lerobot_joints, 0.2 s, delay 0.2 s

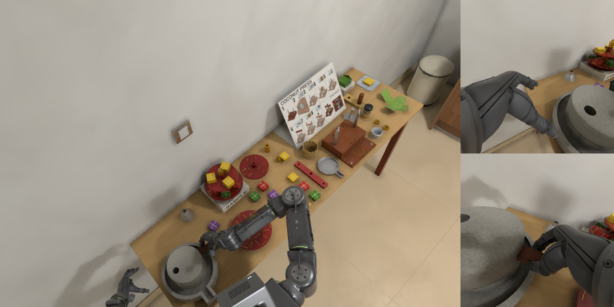R joints 79 49 -98 128 33 -59 108, 468 -61 894, 3 45 -89, 100 -6 1, 18, tips 11 22 104, 19 53 105, 6 54 104, -9 36 47, -18 35 43. L joints 106 74 -113 115 98 -30 42, 507 211 985, -5 -61 -79, -99 10 -2, 81, tips 13 10 103, 20 -88 105, 6 -89 105, -9 -34 55, -19 -33 49. Torso joints 681. Base. Camera -59 49 2257, 49 -31 -81, -65 -75 -11
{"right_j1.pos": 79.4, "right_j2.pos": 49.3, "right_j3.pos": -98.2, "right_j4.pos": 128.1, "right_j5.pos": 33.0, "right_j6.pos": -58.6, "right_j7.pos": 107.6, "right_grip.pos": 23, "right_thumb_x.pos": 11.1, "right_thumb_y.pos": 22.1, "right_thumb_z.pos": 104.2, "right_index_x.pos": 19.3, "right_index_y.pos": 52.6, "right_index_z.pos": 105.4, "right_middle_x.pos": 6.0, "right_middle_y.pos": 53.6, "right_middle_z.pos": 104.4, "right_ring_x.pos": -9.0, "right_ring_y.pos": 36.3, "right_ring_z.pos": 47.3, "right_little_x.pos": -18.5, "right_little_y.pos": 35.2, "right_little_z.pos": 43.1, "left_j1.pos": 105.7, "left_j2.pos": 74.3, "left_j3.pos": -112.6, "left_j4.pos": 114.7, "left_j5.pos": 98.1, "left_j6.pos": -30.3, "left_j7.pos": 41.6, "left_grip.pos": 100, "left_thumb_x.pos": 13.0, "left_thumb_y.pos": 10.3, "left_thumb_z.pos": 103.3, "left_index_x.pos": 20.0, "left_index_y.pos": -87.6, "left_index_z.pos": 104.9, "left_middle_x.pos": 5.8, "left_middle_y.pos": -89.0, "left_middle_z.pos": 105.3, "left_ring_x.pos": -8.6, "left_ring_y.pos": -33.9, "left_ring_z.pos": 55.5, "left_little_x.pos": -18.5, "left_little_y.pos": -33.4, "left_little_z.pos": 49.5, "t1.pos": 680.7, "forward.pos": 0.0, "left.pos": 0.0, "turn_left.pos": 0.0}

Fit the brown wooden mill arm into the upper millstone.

{"right_j1.pos": 79.4, "right_j2.pos": 49.2, "right_j3.pos": -98.1, "right_j4.pos": 128.1, "right_j5.pos": 32.7, "right_j6.pos": -58.7, "right_j7.pos": 107.8, "right_grip.pos": 22, "right_thumb_x.pos": 11.3, "right_thumb_y.pos": 21.2, "right_thumb_z.pos": 104.2, "right_index_x.pos": 18.8, "right_index_y.pos": 53.3, "right_index_z.pos": 105.5, "right_middle_x.pos": 5.7, "right_middle_y.pos": 53.9, "right_middle_z.pos": 104.6, "right_ring_x.pos": -9.1, "right_ring_y.pos": 36.5, "right_ring_z.pos": 47.2, "right_little_x.pos": -18.1, "right_little_y.pos": 34.8, "right_little_z.pos": 43.4, "left_j1.pos": 105.8, "left_j2.pos": 74.4, "left_j3.pos": -112.6, "left_j4.pos": 114.8, "left_j5.pos": 98.1, "left_j6.pos": -30.3, "left_j7.pos": 41.6, "left_grip.pos": 100, "left_thumb_x.pos": 13.5, "left_thumb_y.pos": 9.6, "left_thumb_z.pos": 103.5, "left_index_x.pos": 20.6, "left_index_y.pos": -89.5, "left_index_z.pos": 104.1, "left_middle_x.pos": 5.7, "left_middle_y.pos": -89.2, "left_middle_z.pos": 105.3, "left_ring_x.pos": -8.6, "left_ring_y.pos": -34.0, "left_ring_z.pos": 55.5, "left_little_x.pos": -17.6, "left_little_y.pos": -33.7, "left_little_z.pos": 49.0, "t1.pos": 680.7, "forward.pos": 0.0, "left.pos": 0.0, "turn_left.pos": 0.0}
